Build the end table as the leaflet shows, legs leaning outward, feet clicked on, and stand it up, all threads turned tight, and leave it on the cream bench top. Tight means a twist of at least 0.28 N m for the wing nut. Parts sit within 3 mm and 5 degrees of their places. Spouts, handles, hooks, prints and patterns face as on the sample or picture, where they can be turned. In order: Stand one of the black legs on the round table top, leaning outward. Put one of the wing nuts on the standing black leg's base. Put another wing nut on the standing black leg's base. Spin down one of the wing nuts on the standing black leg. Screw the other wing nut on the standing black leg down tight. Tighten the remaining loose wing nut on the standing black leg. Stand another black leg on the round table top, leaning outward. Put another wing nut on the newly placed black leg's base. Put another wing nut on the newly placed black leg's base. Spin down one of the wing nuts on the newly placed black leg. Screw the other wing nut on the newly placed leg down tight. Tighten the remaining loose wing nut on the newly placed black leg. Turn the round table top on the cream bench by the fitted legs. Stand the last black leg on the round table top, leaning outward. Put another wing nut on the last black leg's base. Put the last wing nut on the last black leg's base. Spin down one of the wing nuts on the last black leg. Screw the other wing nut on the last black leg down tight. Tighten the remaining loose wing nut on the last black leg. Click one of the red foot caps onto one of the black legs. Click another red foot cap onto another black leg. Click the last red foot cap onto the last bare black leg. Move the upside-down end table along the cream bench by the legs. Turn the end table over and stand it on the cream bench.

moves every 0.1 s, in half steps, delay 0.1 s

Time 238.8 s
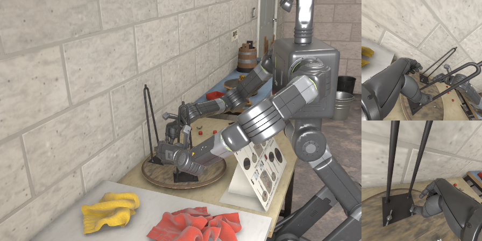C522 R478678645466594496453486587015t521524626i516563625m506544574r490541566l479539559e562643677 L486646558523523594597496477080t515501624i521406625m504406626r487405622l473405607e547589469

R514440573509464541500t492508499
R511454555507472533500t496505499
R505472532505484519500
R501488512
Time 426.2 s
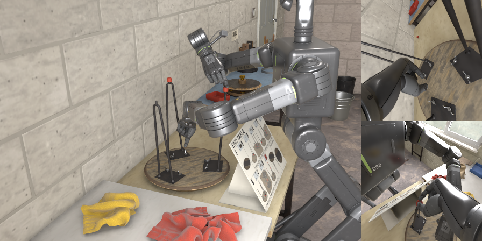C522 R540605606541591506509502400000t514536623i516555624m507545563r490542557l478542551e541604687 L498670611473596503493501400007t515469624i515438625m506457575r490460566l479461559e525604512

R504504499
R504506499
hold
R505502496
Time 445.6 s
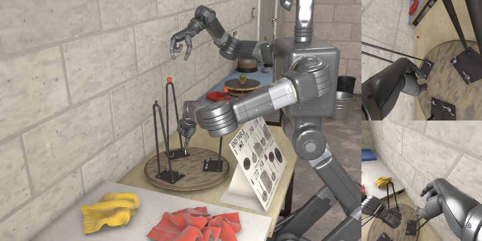C522 R495586642485591460401486504020t515522624i515571625m506543574r490540566l479539560e565589713 L498670611473596503493501400007t515469624i515438625m506457575r490460566l479461559e525604512

R516566597496562495500
R516566597496562495500
R516568595496560495500
R516566595497560497500
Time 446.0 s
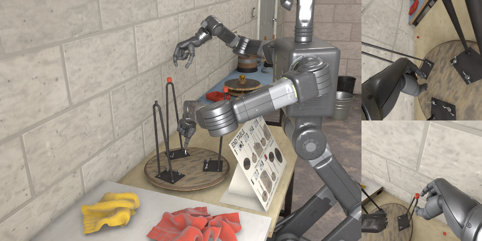C522 R497597659475590465408489539020t515522624i515571625m506543574r490540566l479539560e582589720 L498670611473596503493501400007t515469624i515438625m506457575r490460566l479461559e525604512

R516566595497560497500
R516566595497560497500
R516566595496560495500
R516566595498560494500
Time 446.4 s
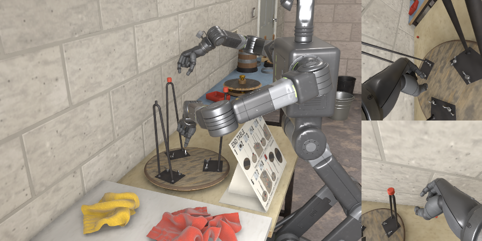C522 R499610678465590475430492571020t515522624i515571625m506543574r490540566l479539560e592588723 L498670611473596503493501400007t515469624i515438625m506457575r490460566l479461559e525604512

R514566596498562494500
R514568596496560495500
R513568594497560497500
R513572592497558497500
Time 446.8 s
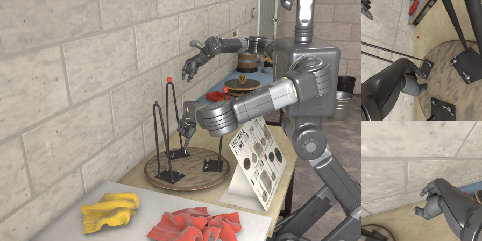C522 R502625700460591489468497595020t515522624i515571625m506543574r490540566l479539560e595588723 L498670611473596503493501400007t515469624i515438625m506457575r490460566l479461559e525604512

R512574588499556496500
R513580586498554494500
R511586578497552497500
R508592568497546497500e479526493
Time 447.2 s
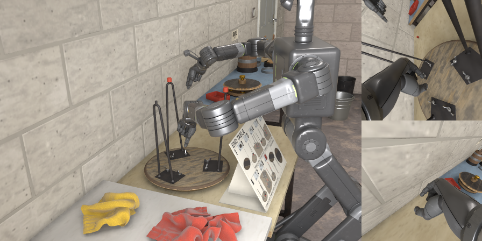C522 R504639715461592501499499600020t515522624i515571625m506543574r490540566l479539560e593593723 L498670611473596503493501400007t515469624i515438625m506457575r490460566l479461559e525604512

R508602560499538496500
R506606544499528498500
R505614526500518500500
R503616512
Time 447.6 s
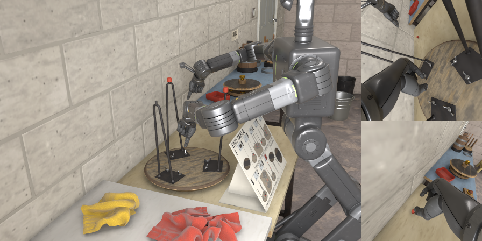C522 R505659726463593508523500597020t515522624i515571625m506543574r490540566l479539560e589599721 L498670611473596503493501400007t515469624i515438625m506457575r490460566l479461559e525604512

R503618503
R504612499
R501600498
R501578498
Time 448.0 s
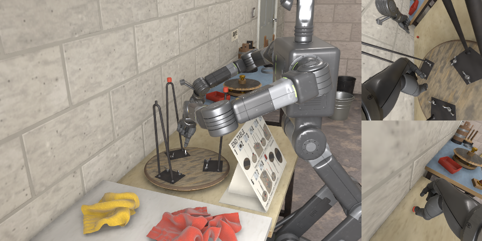C522 R505682727463593509524500597020t515522624i515571625m506543574r490540566l479539560e586609717 L498670611473596503493501400007t515469624i515438625m506457575r490460566l479461559e525604512

R501558498e486524487
R501536498
R501514498
R501502498
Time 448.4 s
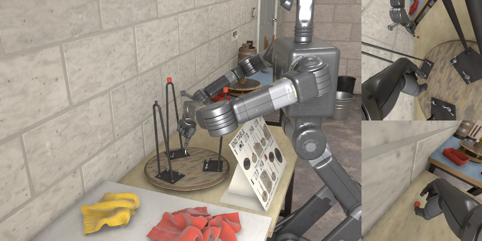C522 R505693727463593509524500597020t515522624i515571625m506543574r490540566l479539560e584613715 L498670611473596503493501400007t515469624i515438625m506457575r490460566l479461559e525604512

hold
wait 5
R500502500
R500510500
R500518500
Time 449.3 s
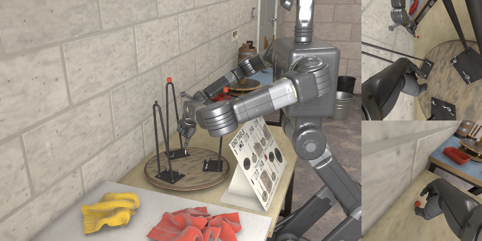C522 R505693727463593509524500597020t515522624i515571625m506543574r490540566l479539560e584614715 L498670611473596503493501400007t515469624i515438625m506457575r490460566l479461559e525604512

R500520500502502499500
R500518500
R500516500
R502512499
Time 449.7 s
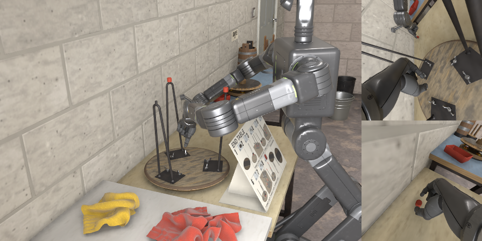C522 R504698728464593510525499597020t515522624i515571625m506543574r490540566l479539560e582616713 L498670611473596503493501400007t515469624i515438625m506457575r490460566l479461559e525604512

R501508498
hold
hold
hold
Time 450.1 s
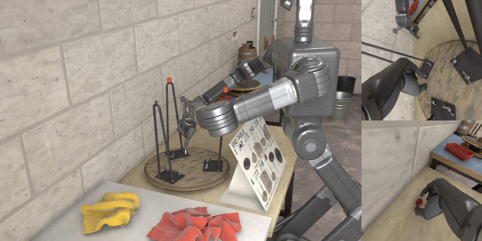C522 R504699728464593510525499597020t515522624i515571625m506543574r490540566l479539560e582617713 L498670611473596503493501400007t515469624i515438625m506457575r490460566l479461559e525604512

Rt500504500i500496500
hold
Ri500496500
Rt500503500i500496500
Ri500496500
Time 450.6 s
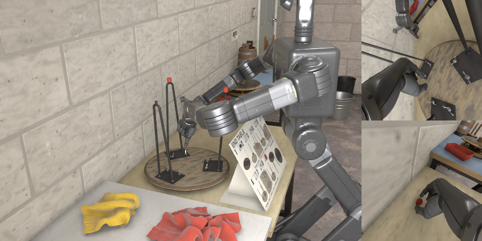C522 R504699728464593510525499597014t516526624i515567625m506543574r490540566l479539560e582617713 L498670611473596503493501400007t515469624i515438625m506457575r490460566l479461559e525604512

Rt500502500i500496500
Rt499503500i500496500
Ri500496500
Rt499503500i500495500
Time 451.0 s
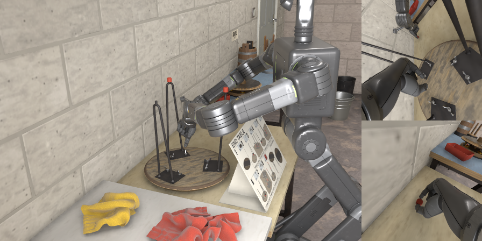C522 R504699728464593510525499597009t515529624i516562625m506543574r490540566l479539560e582617713 L498670611473596503493501400007t515469624i515438625m506457575r490460566l479461559e525604512

Rt500502500i500497499
Rt501509498i501491497m500500498r500500498l500500498
Rt502515496i503486495m500500497r500500497l501500497
Rt502513496i502488496m500500497r500500497
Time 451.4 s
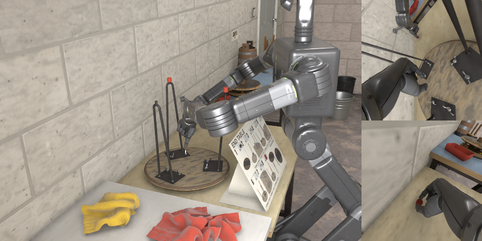C522 R504699728464593510525499597007t515530624i516560625m506543573r490540565l478539558e582617713 L498670611473596503493501400007t515469624i515438625m506457575r490460566l479461559e525604512

Rt501506498i501495498m500500497r500500497l501501497
Rt499500500m500500497r500500497
Rt499501500i500498499r500501498
Rt499503499i500497499m500500498l500500499
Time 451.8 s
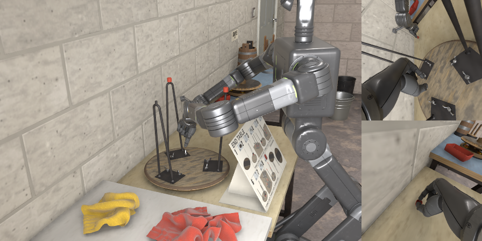C522 R504699728463592510525499597000t517535623i517556623m506544569r490540561l479540555e582617713 L498670611473596503493501400007t515469624i515438625m506457575r490460566l479461559e525604512

R501500498t499504499i500496499r500501499
R502478493498498499500t499505498i501495498
R503454482498496499500i501494498
R506432461496488499500t500507498i501493497m500501499r500501499l500501499
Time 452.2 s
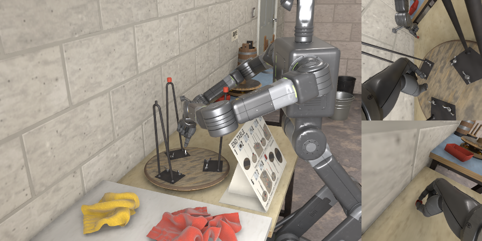C522 R504695727464593509524500597000t516535622i517555623m506544568r490541560l479540554e583615714 L498670611473596503493501400007t515469624i515438625m506457575r490460566l479461559e525604512

R511424435492482500500t500505499i500495498m500501497r500501498l500501498
R514424413488476501500t500504499m500500497r500501497
R515428403487474499500t501507498i501494498m500500497l500501498
R516430398487470499500t501509497i501492497r499501498
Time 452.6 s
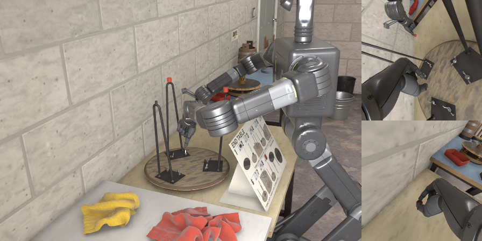C522 R506683714463593500513506599000t515535623i516555623m506544565r490542558l478541552e588608718 L498670611473596503493501400007t515469624i515438625m506457575r490460566l479461559e525604512

R513430397485470500500t501511496i502490496e512466513
R511430397485470500500t501514495i502488495e505470509
R509432398487470499500t502515495i503486494e497478505
R505432397489468499500t502516494m500500499
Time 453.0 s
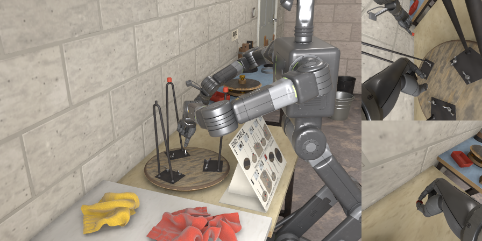C522 R509669692465592483491515598000t515535623i517555623m506545564r490543556l478542551e589602720 L498670611473596503493501400007t515469624i515438625m506457575r490460566l479461559e525604512

R501430396490468501500
R495430398492466500500
R492430396492464502500
R488430395492464502500
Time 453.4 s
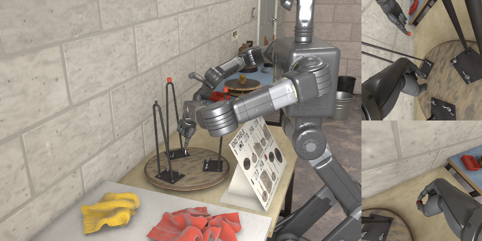C522 R508656672470591471470520593000t513536622i519555624m506545563r490543556l478542551e585603719 L498670611473596503493501400007t515469624i515438625m506457575r490460566l479461559e525604512

R486430396495464504500
R480430398497464503500t503512496i501488495r500500499
R476430399497462505500t503512496e434508470
R479442415497468505500t501496504i496507504m500499512r500497510l501497508e441502473
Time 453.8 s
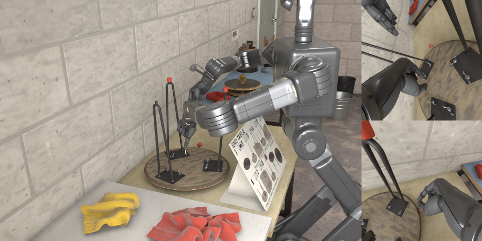C522 R505643653477589462448522583000t515542621i523548622m506545563r490543556l478542551e574606714 L498670611473596503493501400007t515469624i515438625m506457575r490460566l479461559e525604512

R489466451499482502500t500497504i493506504
Rt501499502i494503502
Rt500504500i498497500r500500502
R502498499t501509497i501491497m500500499r500500499l500501500
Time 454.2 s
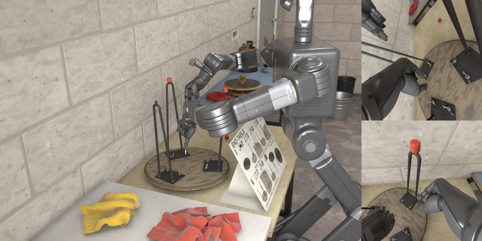C522 R503639646479589459441522578000t515539624i517553626m506543574r490540566l479539559e569606712 L498670611473596503493501400007t515469624i515438625m506457575r490460566l479461559e525604512

Rt502517494i503483493m500500497r500500497l501501498
R501498496t502518493i503482492m500500497l501500497
Rt501509497i499491497m500500497r500500497l501500497
R505504496498494501500t501505498i498495498l500500499
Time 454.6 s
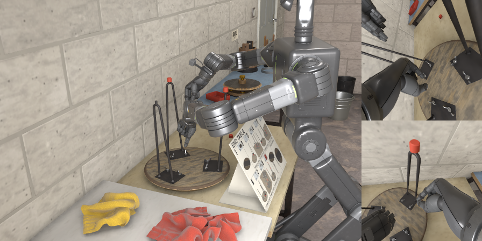C522 R503639646479589459441522578000t514543624i518552626m506544571r490540563l479539556e569606712 L498670611473596503493501400007t515469624i515438625m506457575r490460566l479461559e525604512

R514516496494482502500t501495500i499503500m500500501r500500501l500500501
R526534495491470505500t500484500i498517501m500500503
R536550494488458508500t500481500i498520500m500500504r500501503l500500502
R545564498484450509500r500500502l500500502
